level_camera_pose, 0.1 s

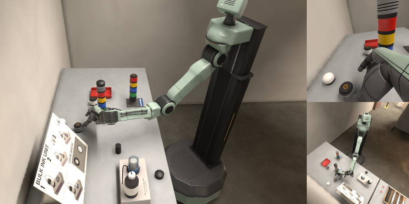R -324 1010 1084, -70 71 3, 4 0 100, 51, tips 19 8 149, 19 104 150, 8 52 89, -13 48 79. Base. Camera 1106, 5 61 79, 100 -8 0
R419753521430571503504500600051t500500500i500500500m500500500r500500500 B500500500

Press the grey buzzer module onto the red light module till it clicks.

R419757521
